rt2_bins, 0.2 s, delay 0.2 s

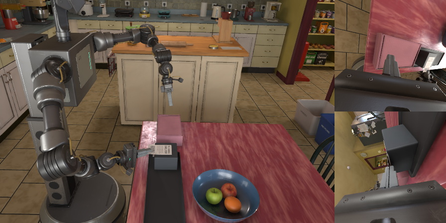R 469 -254 83, 85 52 -9, -8 -5 -100, 0. L 572 127 146, 18 -41 -89, 2 -91 42, 0. Base. Camera 553 -1214 832, 0 88 -48, 100 2 3

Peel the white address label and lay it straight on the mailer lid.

0 127 128 142 128 128 128 255 128 128 128 128 128 128 255 128 128 128
